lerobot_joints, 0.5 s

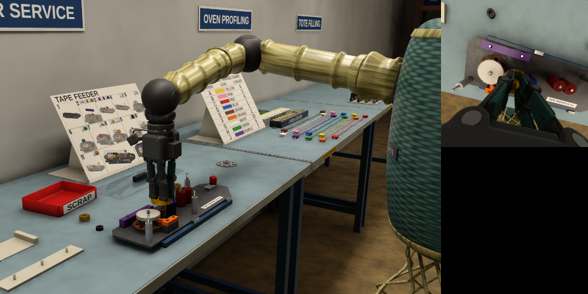R joints 99 35 77 105 95 80 -84, 720 -70 95, 0 0 -100, -47 -89 0, 13. Torso joints 618. Base. Camera 550 985 488, 3 -97 -25, -100 -3 2
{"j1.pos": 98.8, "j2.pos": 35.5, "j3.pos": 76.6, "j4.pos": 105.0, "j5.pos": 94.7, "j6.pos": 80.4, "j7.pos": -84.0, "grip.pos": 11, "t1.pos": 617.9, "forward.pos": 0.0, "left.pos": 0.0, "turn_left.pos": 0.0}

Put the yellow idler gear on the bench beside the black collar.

{"j1.pos": 99.0, "j2.pos": 30.9, "j3.pos": 77.2, "j4.pos": 94.9, "j5.pos": 96.9, "j6.pos": 81.6, "j7.pos": -89.6, "grip.pos": 7, "t1.pos": 616.8, "forward.pos": 0.0, "left.pos": 0.0, "turn_left.pos": 0.0}
